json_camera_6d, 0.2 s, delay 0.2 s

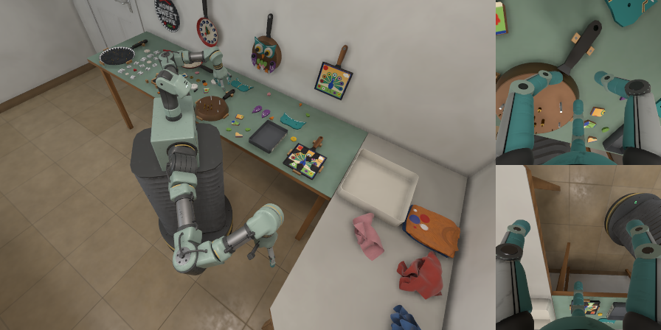R 51 305 929, -5 59 80, -47 -72 50, 142, tips 0 -82 147, 71 41 147, -71 41 147. L -161 -540 1645, 15 49 86, 82 -55 17, 54, tips 0 36 147, 30 -18 147, -30 -18 147. Base. Camera 1128, 5 -60 -80
{"right": {"position": [0.051, 0.305, 0.929], "rotation": [-0.880, 0.354, -0.317, -0.473, -0.722, 0.505], "gripper": 0.142, "thumb": [0.000, -0.082, 0.147], "index": [0.071, 0.041, 0.147], "middle": [-0.071, 0.041, 0.147]}, "left": {"position": [-0.161, -0.540, 1.645], "rotation": [-0.553, -0.678, 0.484, 0.819, -0.548, 0.169], "gripper": 0.054, "thumb": [0.000, 0.036, 0.147], "index": [0.030, -0.018, 0.147], "middle": [-0.030, -0.018, 0.147]}, "base": [0.000, 0.000, 0.000]}

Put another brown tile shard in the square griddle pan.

{"right": {"position": [0.051, 0.305, 0.929], "rotation": [-0.880, 0.354, -0.317, -0.473, -0.723, 0.505], "gripper": 0.142, "thumb": [0.000, -0.082, 0.147], "index": [0.071, 0.041, 0.147], "middle": [-0.071, 0.041, 0.147]}, "left": {"position": [-0.264, -0.598, 1.696], "rotation": [-0.320, -0.766, 0.557, 0.928, -0.372, 0.021], "gripper": 0.054, "thumb": [0.000, 0.036, 0.147], "index": [0.030, -0.018, 0.147], "middle": [-0.030, -0.018, 0.147]}, "base": [0.000, 0.000, 0.000]}
